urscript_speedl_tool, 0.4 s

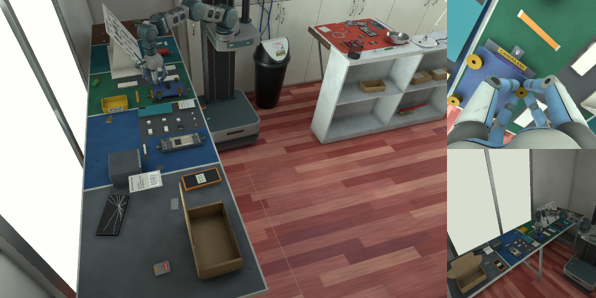R -353 882 1364, 0 100 0, -13 0 99, 19, tips 0 -19 157, 19 0 157, 0 19 157, -19 0 157. Base. Camera 933, 0 71 70, 100 0 0

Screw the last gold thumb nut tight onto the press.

speedl(in_tool([0.002, 0.000, 0.000, 0.01, 0.01, 1.11]), a=5)
rq_move(249)
set_thumb([0.000, 0.000, 0.000])
set_index([0.000, 0.000, 0.000])
set_middle([0.000, 0.000, 0.000])
set_ring([0.000, 0.000, 0.000])
set_base([0.000, 0.000, 0.000])
